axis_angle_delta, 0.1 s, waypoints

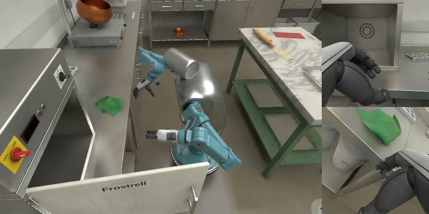R 441 23 922, -10 0 -99, 99 0 -10, 96, tips 15 -12 123, 21 106 124, 4 106 125. L 380 422 1034, 52 -60 -61, -85 -37 -37, 36, tips 15 -22 125, 21 -72 125, 4 -72 125. Camera 365 986 1749, -2 -72 -70, -100 4 -1

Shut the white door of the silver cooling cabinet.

right position: 0.0 0.0 0.0; rotation: -0.11 -0.99 0.03 0.6
left position: -6.9 7.5 2.1; rotation: -0.69 -0.05 0.72 15.6; gripper: 3.6; thumb: 0.0 0.2 0.0; index: 0.0 0.0 0.0; middle: -0.1 0.0 0.0
